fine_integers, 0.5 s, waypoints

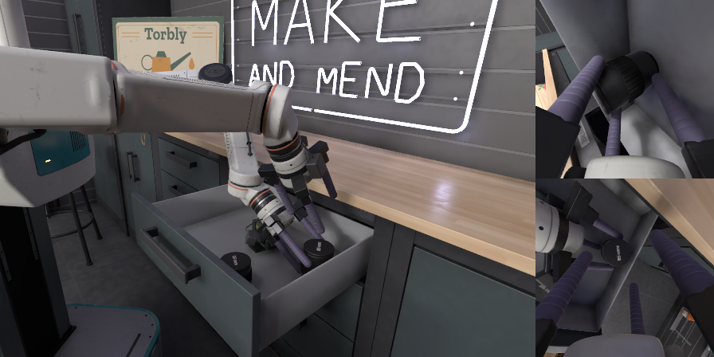R 726 -108 191, 41 29 -87, 71 50 50, 94. L 730 -93 62, 67 -47 -58, -48 33 -82, 79. Camera 655 -704 469, -4 94 -34, 100 6 3
72636,-10792,19140,13037,25066,6743,9400,72954,-9331,6206,-11450,21872,-11384,7921

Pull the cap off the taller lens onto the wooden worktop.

70440,-9301,19230,13030,25063,6744,9400,68089,-8349,9459,-11359,21855,-11348,6744
